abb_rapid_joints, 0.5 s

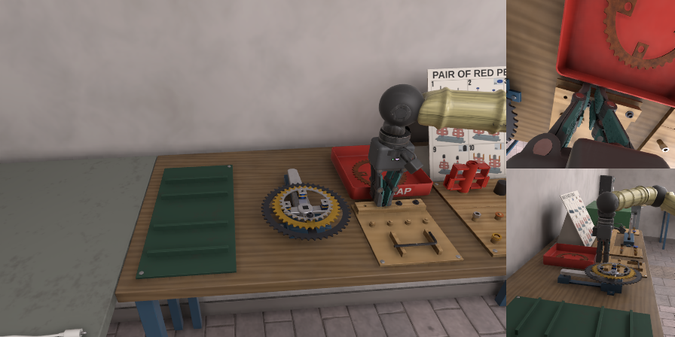R joints 118 51 71 109 107 87 -115, 694 -232 39, 0 0 -100, -19 -98 0, 10. Torso joints 431. Camera 119 229 558, 81 -20 -55, -25 -97 -2
MoveAbsJ [117.9,50.8,70.5,109.1,107.3,87.2,-114.5], vmax, fine, tool0;
g_MoveTo 10.1;
Set_torso [431.1];

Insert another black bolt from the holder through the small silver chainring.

MoveAbsJ [118.8,50.6,70.9,108.6,108.2,88.1,-114.7], vmax, fine, tool0;
g_MoveTo 0.0;
